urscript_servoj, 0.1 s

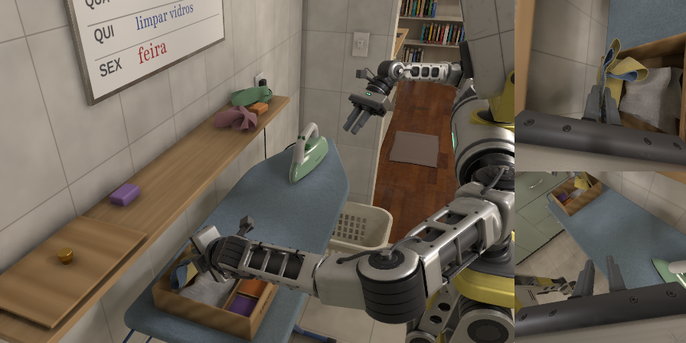R joints 117 95 -106 135 -69 53 -20, 361 -221 1138, 41 62 -67, 84 -55 0, 20. L joints 84 61 -102 81 127 -22 -121, 615 292 1018, 67 -49 -56, -56 15 -81, 6. Torso joints 485. Base. Camera 236 941 1653, 30 -81 -50, -94 -33 -2
servoj([2.0427, 1.6517, -1.8575, 2.3507, -1.2126, 0.9253, -0.3466]) # right
rq_move(208) # right
servoj([1.4718, 1.0625, -1.7751, 1.4168, 2.2096, -0.3854, -2.1203]) # left
rq_move(242) # left
set_torso([0.485])
set_base([0.000, 0.000, 0.0000])

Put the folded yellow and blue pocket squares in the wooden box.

servoj([2.0412, 1.6528, -1.8590, 2.3513, -1.2137, 0.9238, -0.3481]) # right
servoj([1.4317, 1.0389, -1.7561, 1.3734, 2.2748, -0.3773, -2.1794]) # left
rq_move(243) # left
